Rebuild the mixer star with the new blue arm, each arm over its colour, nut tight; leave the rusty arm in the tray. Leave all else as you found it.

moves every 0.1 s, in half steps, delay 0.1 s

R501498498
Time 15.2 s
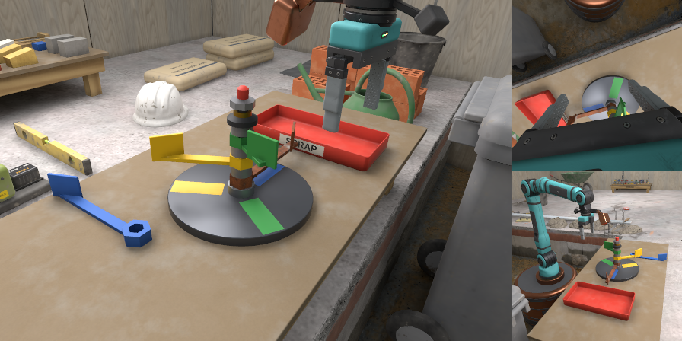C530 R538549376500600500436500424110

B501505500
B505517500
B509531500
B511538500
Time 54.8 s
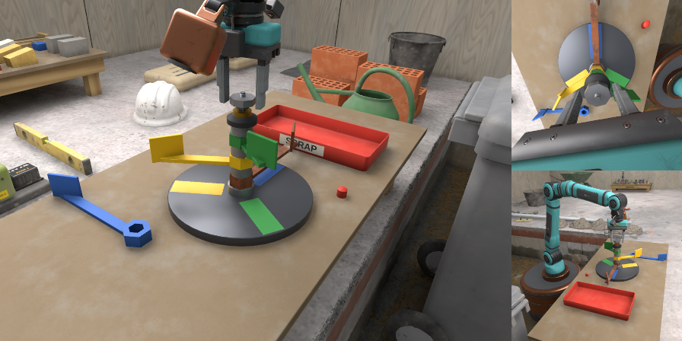C530 R497555402501600500582499443056

R501498496502634501500
R500498497502634501500
R501496498500634500500
R501496498500634500500
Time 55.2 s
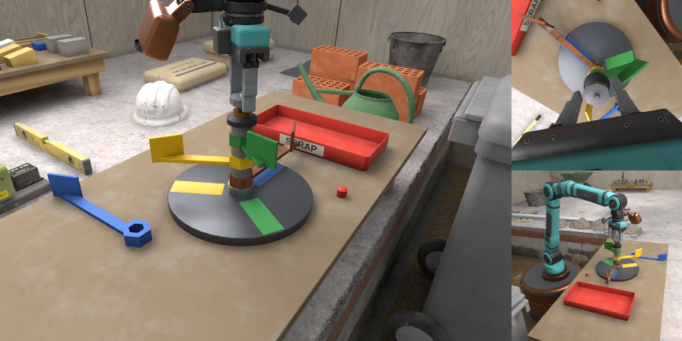C530 R497555402500600500525500403056

R501496498502634501500
R500498497503634500500
R500498497503634500500
R500498497500634500500
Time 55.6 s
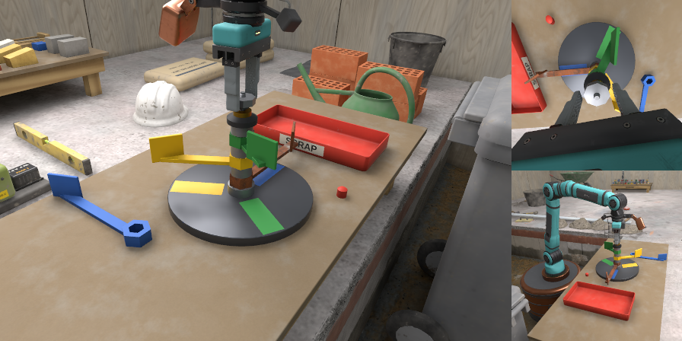C530 R497555402500600500440500420056

R501498498500634500500
R501498498500634500500
R500496497501634498500
R500496497501636498500
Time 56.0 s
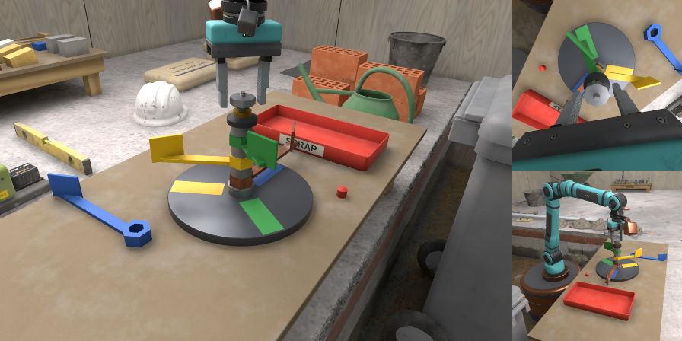C530 R497555402500600499402500478056

R500496497501636498500
R501498498500634500500
R501498498500634500500
R501498498500634500500
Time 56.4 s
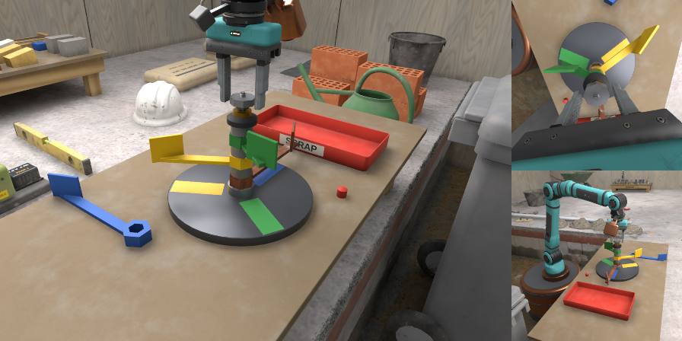C530 R497555402500600500423500564056

R500498497501634498500
R500498497500634500500
R500498497500634500500
R501496498500610500500
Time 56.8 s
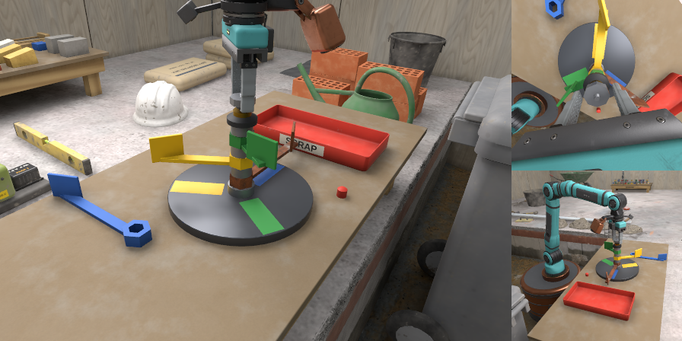C530 R497555402500600500492500600056

R501496498498568499500
hold
hold
hold
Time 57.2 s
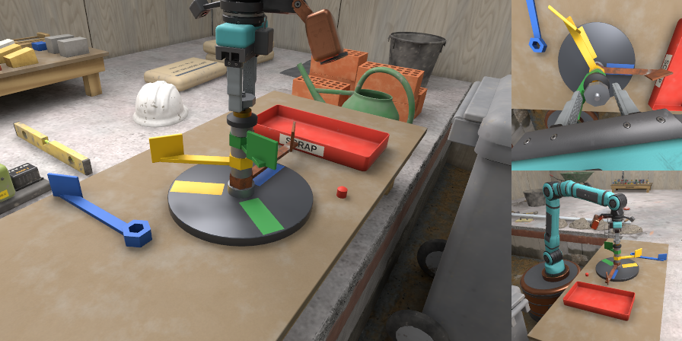C530 R497555402500600500532500595056

hold
R500498497500500500460
R500498497500500500460
R500498497500500500460
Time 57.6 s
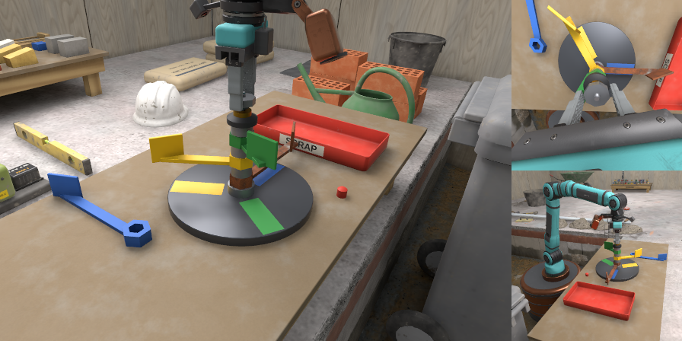C530 R497555402500600500532500595040

R500498497500500500490
R501498498500476500490
R501496498500432500490
R501496498500392500500
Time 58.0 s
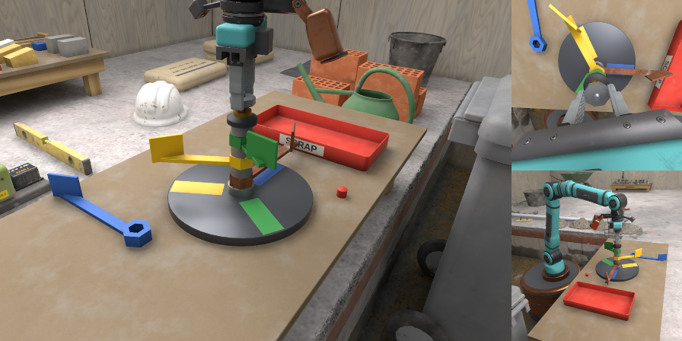C530 R497555402500600500519500598040

R500494497500372500500
R500494497500368500500
R501494498500366500500
R501492498499364502500
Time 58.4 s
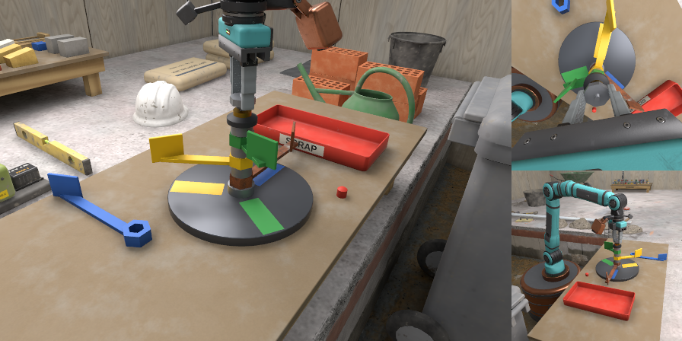C530 R497555402500600500445500583040

R501492498499364502500
R501492498500366500500
R500492500500366500500
R500492500500366500500
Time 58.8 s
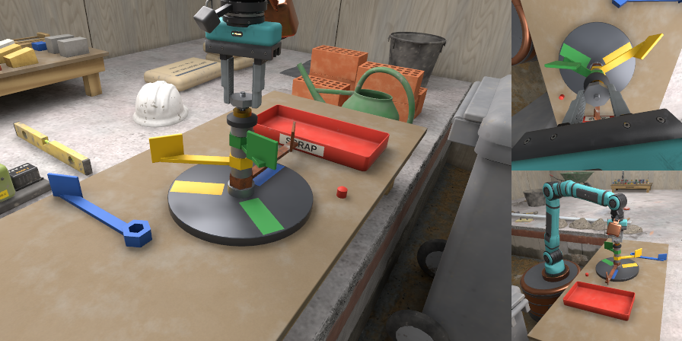C530 R497555402500600500404500527040

R500492500500364500500
R498492499500364500500
R498492499500366500500
R498492499498366499500
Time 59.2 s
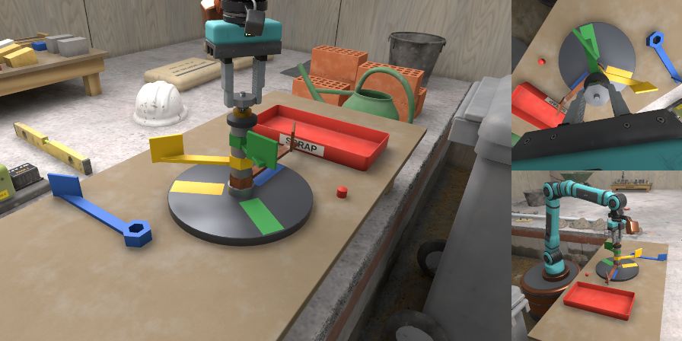C530 R497555402500600500419500441040

R498492499498366499500
R498492499498364499500
R498492499500364500500
R498492499500364500500
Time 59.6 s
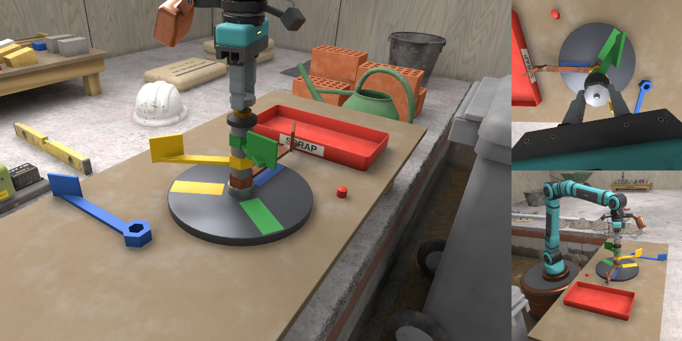C530 R498555402500600500487500401040

R498492499500366500500
R498492499500366500500
R500494497498366499500
R500496497498366499500
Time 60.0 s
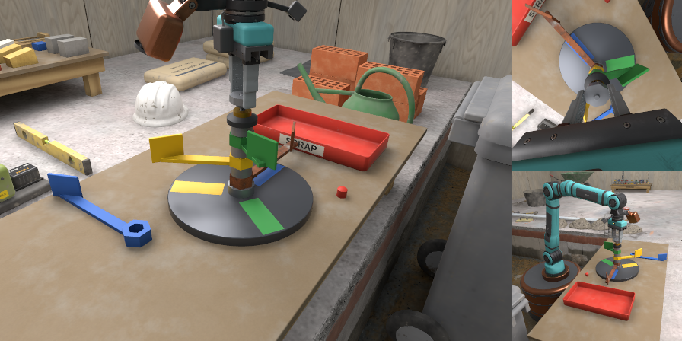C530 R497554402500600501562501422040

R500496497498366499500
R500496497497382500500
R500496497500422500500
hold
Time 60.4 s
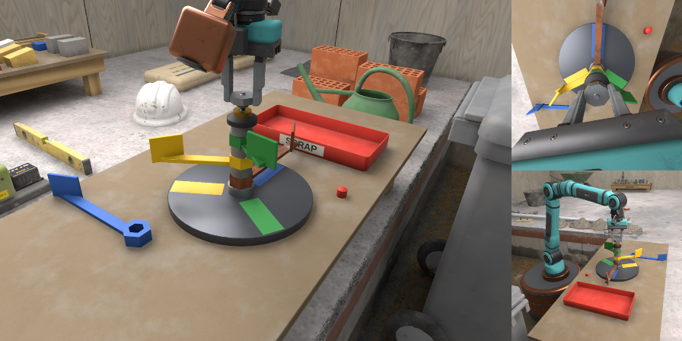C530 R497554402500600500597500476040

hold
hold
hold
R500472497
R500448494
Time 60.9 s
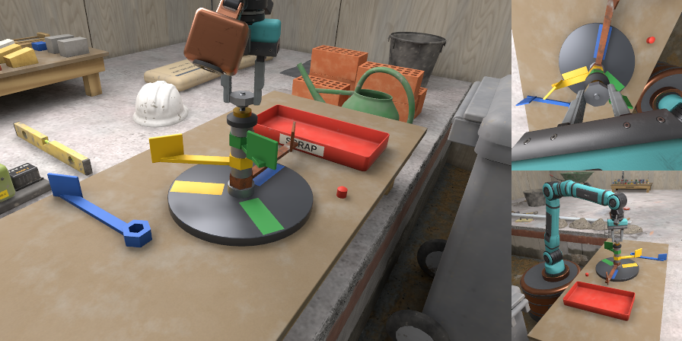C530 R497554402500600500599500485040

R498432480
R495442459
R491484424
R489532399
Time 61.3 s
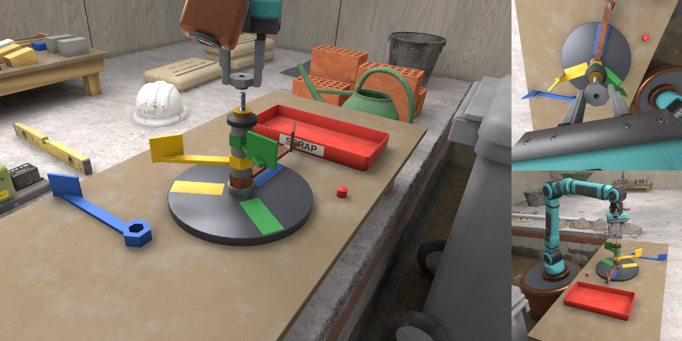C530 R497545397500600501599500484040

R488576385
R488596382
R488608387
R489614390497500500500
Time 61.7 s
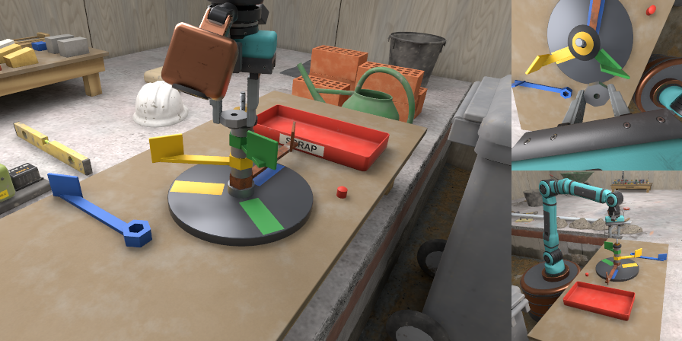C530 R494560377500600501599500484040

R490618394
R490618397
R491618403
R492614411
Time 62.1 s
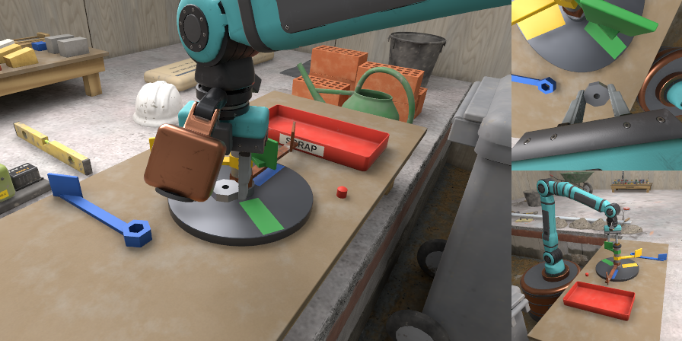C530 R493578362501600500599499484040

R494596430
R495574451
R498542475
hold
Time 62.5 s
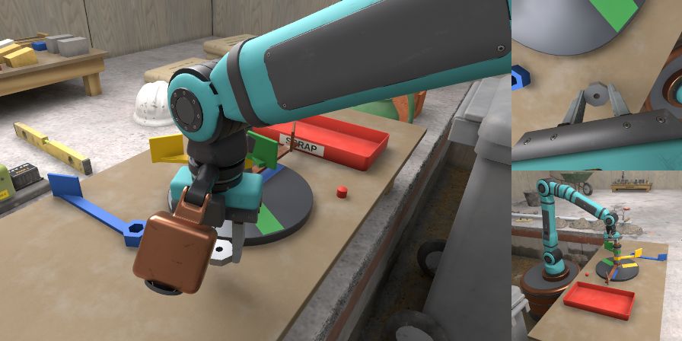C530 R491596350500600500599500484040

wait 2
R501496498
hold
R501504498
R503518500
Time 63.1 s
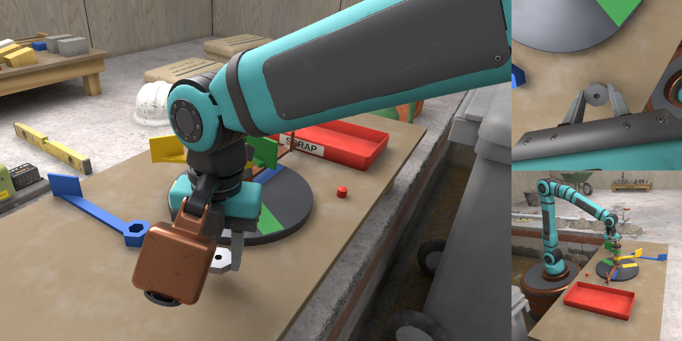C530 R491597349500600500599500484040

R503528500
R502528501
R500520500
hold
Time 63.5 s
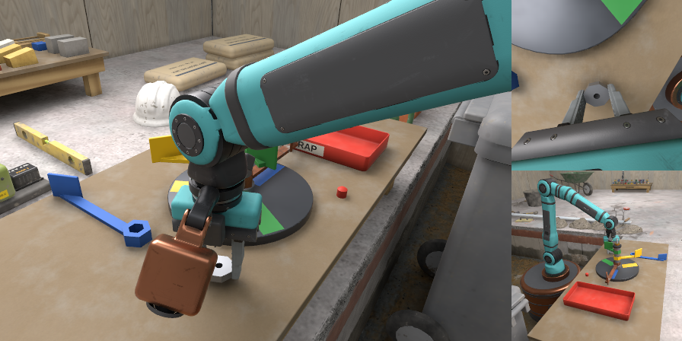C530 R491601350500600500599500484040

hold
hold
R503498500500500500513
hold
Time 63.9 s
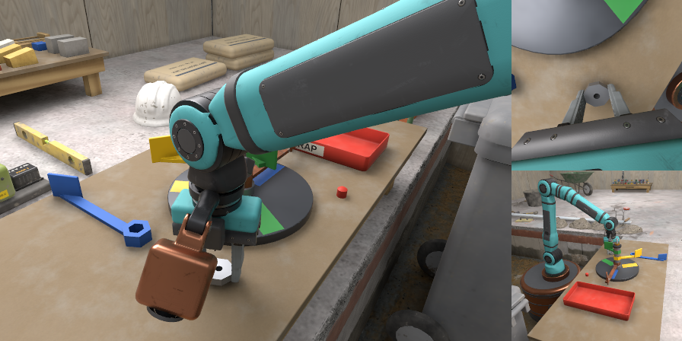C530 R491602350500600500599500484050

hold
hold
R501492498
R500468500502506501500
R502440504502518501500
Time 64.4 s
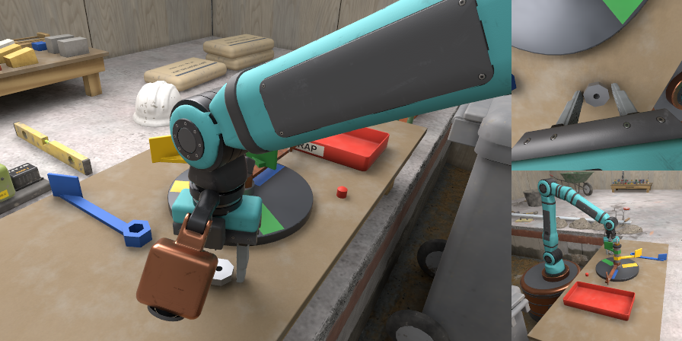C530 R491601350500600500599500484053

R505422512500552500500
R509418521500588500500
R512428526500614500500
R512434529501624498500
